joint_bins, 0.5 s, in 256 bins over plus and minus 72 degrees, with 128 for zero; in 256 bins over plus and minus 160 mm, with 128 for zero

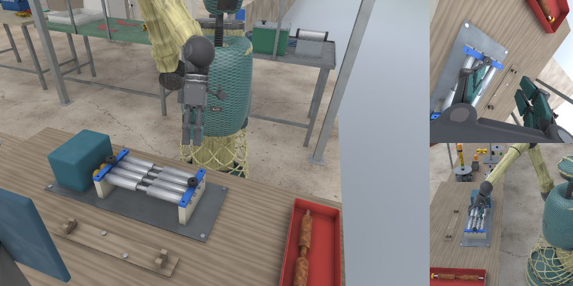R joints 161 9 28 104 -40 -46 138, 750 -66 264, 42 -4 -91, 91 -4 42, 70. Torso joints 453. Base. Camera 1388 -12 703, -81 1 -58, -1 100 4

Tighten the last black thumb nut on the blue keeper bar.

done
